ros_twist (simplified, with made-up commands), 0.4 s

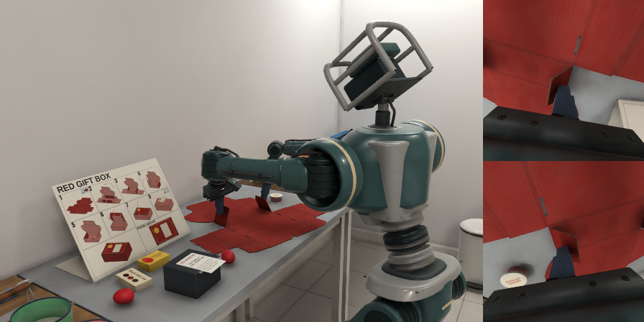R 622 -113 838, 17 17 -97, 0 99 17, 0. L 620 113 838, 18 -15 -97, 0 99 -15, 0. Base. Camera -602 1022 1390, 75 -62 -23, -64 -76 -2

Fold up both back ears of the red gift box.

right_twist: {linear: {x: 0.000, y: 0.062, z: -0.078}, angular: {x: 0.00, y: 0.00, z: 0.00}}
right_gripper: {position: 0.000}
left_twist: {linear: {x: 0.001, y: -0.062, z: -0.081}, angular: {x: 0.00, y: 0.00, z: 0.00}}
left_gripper: {position: 0.000}
cmd_vel: {linear: {x: 0.000, y: 0.000}, angular: {z: 0.000}}
